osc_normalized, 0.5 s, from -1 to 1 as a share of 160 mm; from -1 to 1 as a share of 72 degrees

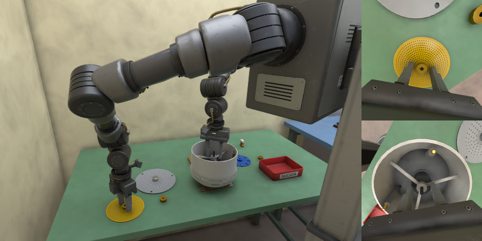R 342 58 140, 0 0 -100, 87 50 0, 42. L 436 430 16, 0 1 -100, -99 -10 0, 42. Base. Camera -210 676 596, 73 -58 -35, -62 -78 0

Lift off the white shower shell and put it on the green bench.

[0.003, 0.001, -0.026, -0.001, 0.002, 0.000, 0.94, 0.000, 0.000, 0.000, 0.000, 0.000, 0.000, 0.23, 0.000, 0.000, 0.000]
